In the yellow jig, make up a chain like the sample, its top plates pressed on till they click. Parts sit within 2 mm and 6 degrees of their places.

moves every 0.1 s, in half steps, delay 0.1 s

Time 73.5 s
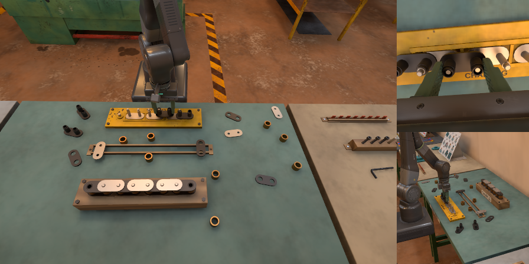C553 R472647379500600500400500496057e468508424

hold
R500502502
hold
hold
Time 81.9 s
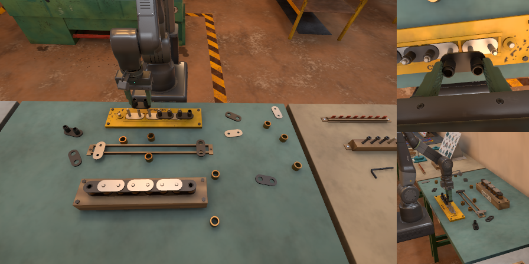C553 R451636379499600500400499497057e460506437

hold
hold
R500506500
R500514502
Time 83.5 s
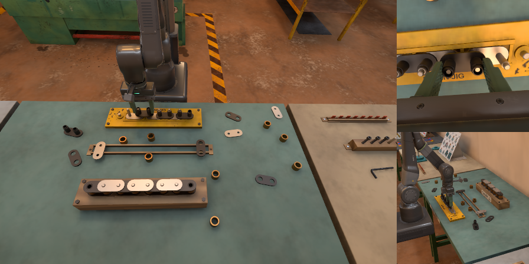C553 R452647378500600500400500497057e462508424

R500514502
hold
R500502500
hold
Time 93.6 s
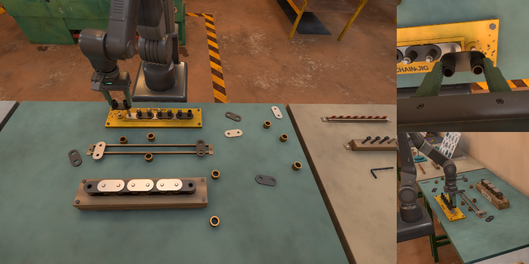C553 R432636378500600500400500496057e458507431

hold
hold
R500506500
R500514502500498500500
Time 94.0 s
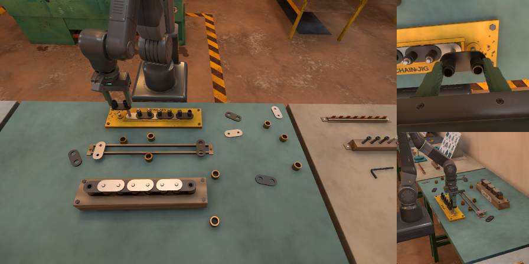C553 R432636378500600500400500496057e458507431

R500518502
R500516500
R500516500
R500514500
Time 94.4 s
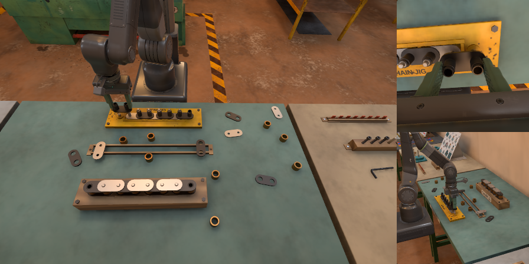C553 R432640378500600500400500496057e457507427

hold
hold
hold
R502512500
R502524500
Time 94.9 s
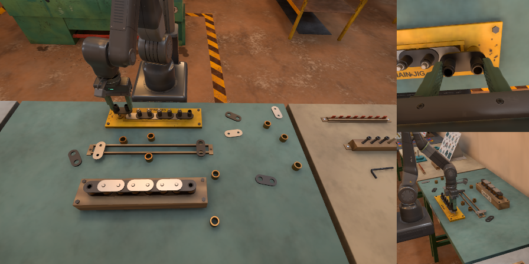C553 R432642378500600500400500496057e457507424

R500526500
R500522500
R500518500
R500514502
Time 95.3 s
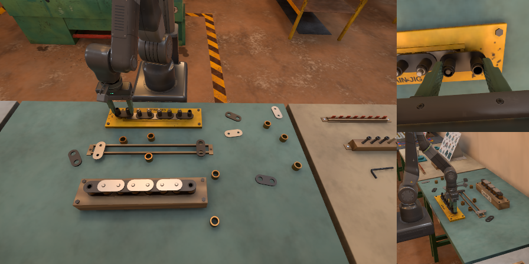C553 R432647378500600500400500496057e455509418

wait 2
R500500500
hold
R500500500500500500510
R500500500500500500508
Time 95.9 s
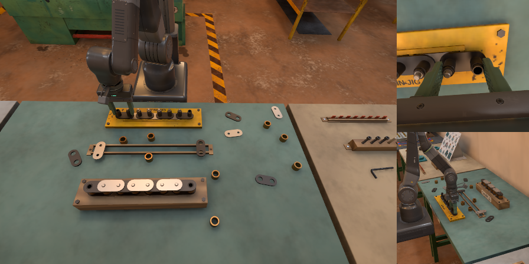C553 R432649378500600500400500496057e455509415

hold
hold
R502498500
R502482500
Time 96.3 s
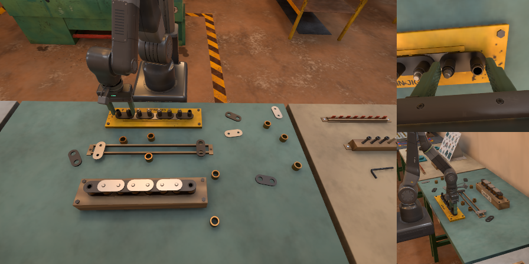C553 R432649378500600500400500496065e455509415

R502462500
R510438500
R525426494500498500500
R557448483500496500500
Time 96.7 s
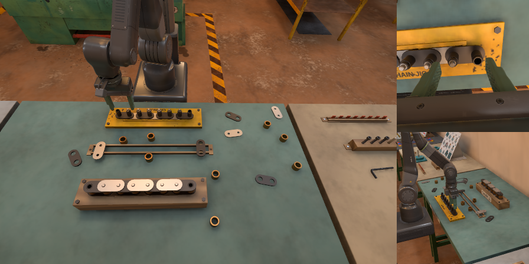C553 R433639377500600500400500495065e457507425

R590480472500494500474
R605498464500494500500
R607502466500494500500
R607504466500494498500
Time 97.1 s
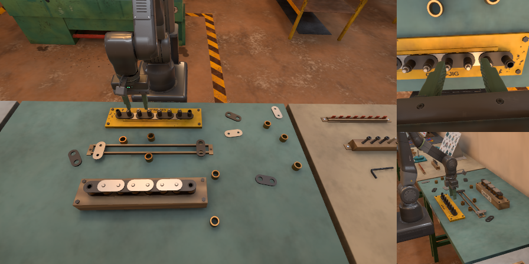C553 R452634371499600500400499492040e460507432

R607504466500494498500
R607502466500494498500
R607502466500492498500
R607504466498492498500
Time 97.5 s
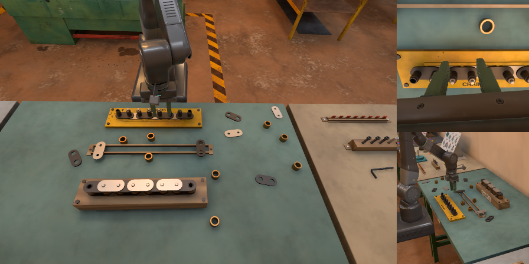C553 R475635364499600500401499487039e465507426

R607504466498494498500
R607502466500494498500
R605502466500494498500
R605504466500494498500
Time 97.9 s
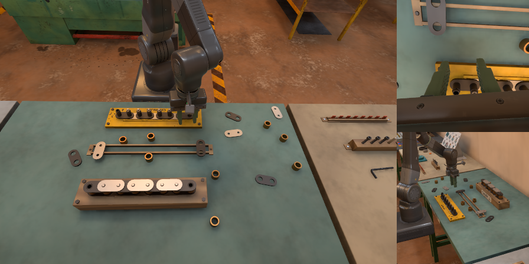C553 R498635357499600500402499482039e475510418

R604504468500494498500
R606504468500494498500
R604502468500494498500
R605502466500492498500
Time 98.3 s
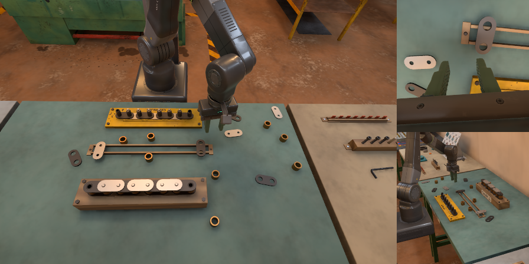C553 R521636350499600500403499478039e487514410

R602502468500492498500
R602502468498494500500
R602500468498494500500
R602500468500494498500
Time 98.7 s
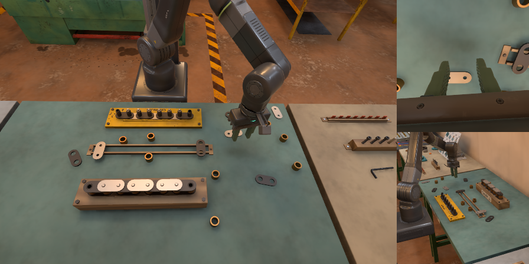C553 R544636342499600500404499473039e500521404

R602500468500494498500
R602500468500494498500
R602500470498494498500
R602502468498494498500
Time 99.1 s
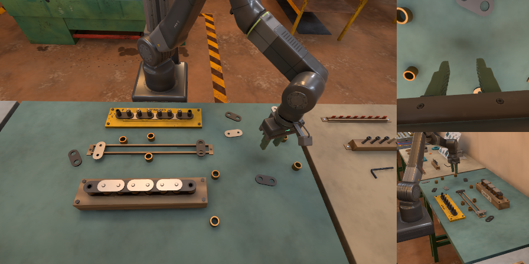C553 R567636335499600500405500468039e513531397

R600502469500494500500
R596508471500494500500
R585514475498494498500
R553524482
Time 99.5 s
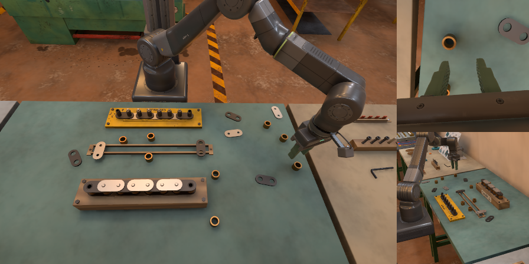C553 R589638328499600500407499464039e527546392

R523530494
R504520499
hold
R498498502
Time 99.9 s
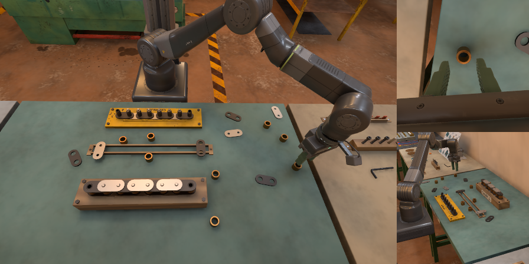C553 R594643326500600500407500463039e533554389

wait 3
R497496504
R495496503
R495496503
hold
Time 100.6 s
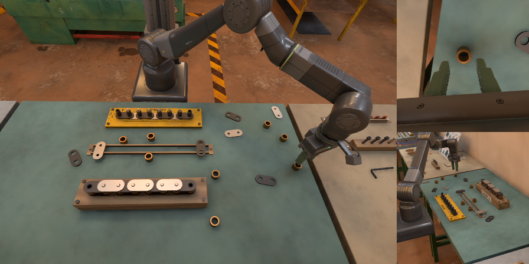C553 R594643326500600500407500463039e533553389

hold
R498514502
R497532504
R497546504
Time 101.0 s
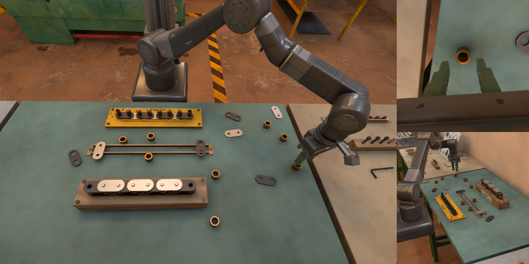C553 R594645326500600500407500463039e533553389

R498546502
R498540502
R498528502
R498512502
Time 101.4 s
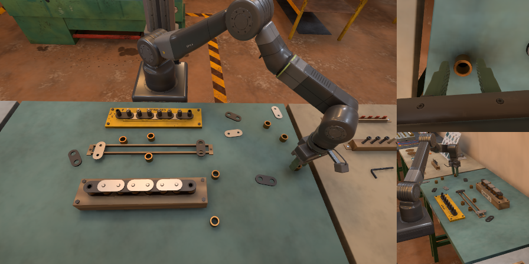C553 R593655327500600500407500463039e535557388

hold
hold
R498498502500500500461
hold
hold
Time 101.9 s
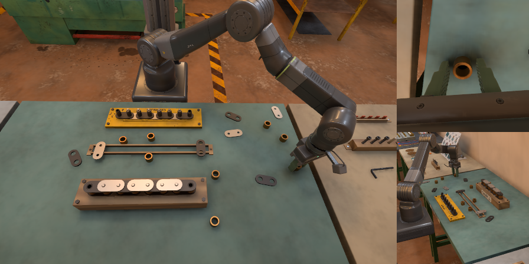C553 R593656326500600500407500463039e535558387

hold
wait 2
R500480502
R495464505500498500500
R475452514500490500500
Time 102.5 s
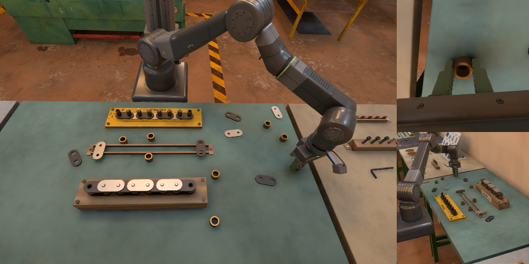C553 R593655326500600500407500463026e535557388

R451454527500482500500
R429468539500476500500
R413488549500470500500
R407498552500466500500
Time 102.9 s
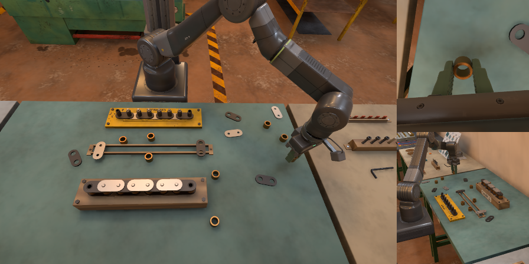C553 R584646332500600500412500452026e527545392

R404498554500466500500
R404498554502468502500
R407496552502468502500
R407496552500466500500
